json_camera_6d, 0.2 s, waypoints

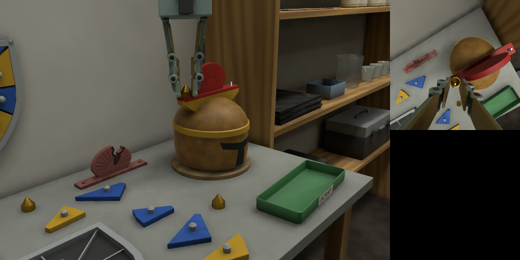R -22 -108 906, 2 95 32, 99 -6 11, 27. Camera 420, -3 -95 -32
{"arm": {"position": [-0.022, -0.108, 0.906], "rotation": [-0.120, -0.312, 0.943, 0.993, -0.058, 0.108], "gripper": 0.027}}

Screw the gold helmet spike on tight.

{"arm": {"position": [-0.025, -0.108, 0.907], "rotation": [0.355, -0.305, 0.884, 0.935, 0.093, -0.343], "gripper": 0.016}}
